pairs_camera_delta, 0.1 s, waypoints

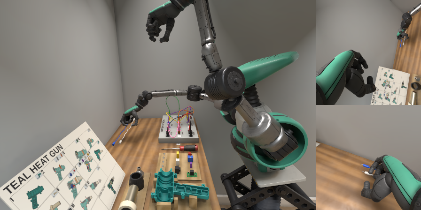R -172 134 1134, 1 99 -13, -99 2 13, 12, tips 17 28 107, 17 66 108, 6 44 74, -10 40 66, -21 39 59. L -5 -225 681, -31 94 9, 67 29 -69, 13, tips 17 -27 107, 17 -66 107, 6 -44 75, -10 -40 66, -21 -39 59. Base. Camera 536, -5 -96 -27

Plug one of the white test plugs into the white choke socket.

R: position x=-29 y=+31 z=+17 rotation rx=-5.1 ry=+2.8 rz=+1.9 grip=+1 index index_x=+0 index_y=+1 index_z=+0 middle middle_x=+0 middle_y=+0 middle_z=+0 ring ring_x=+0 ring_y=+0 ring_z=+1 little little_x=+0 little_y=+0 little_z=+0 | L: position x=+0 y=-1 z=+0 rotation rx=-0.3 ry=+0.1 rz=-0.3 grip=+1 thumb thumb_x=+0 thumb_y=+1 thumb_z=+0 index index_x=+0 index_y=+0 index_z=+0 middle middle_x=-1 middle_y=+0 middle_z=+0 ring ring_x=+0 ring_y=+0 ring_z=+0 little little_x=+0 little_y=+0 little_z=+0 | base forward=+0 left=+0 turn_left=+0.0
